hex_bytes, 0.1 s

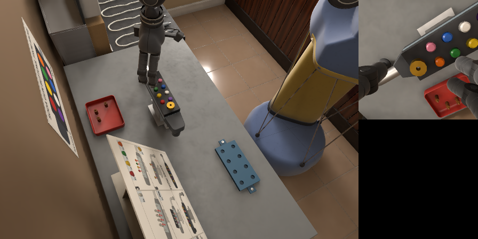R -53 585 531, -3 100 1, -17 0 -99, 84, tips 0 -52 177, 15 58 181, -15 51 178. Base. Camera 769, 5 86 50, 100 -6 0

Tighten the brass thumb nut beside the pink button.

8307E06ED80080080071280080080080079D7F6800800800800800800
